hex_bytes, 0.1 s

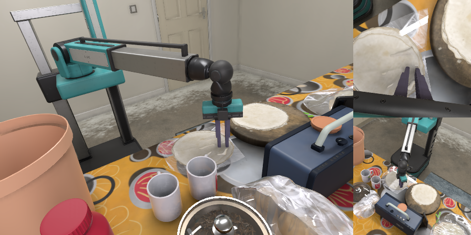R 111 480 614, 1 100 -1, 99 -1 -13, 16. Camera 1246, -6 50 87, 99 12 0

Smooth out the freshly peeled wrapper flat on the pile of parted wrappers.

7FD80D801801818800D04
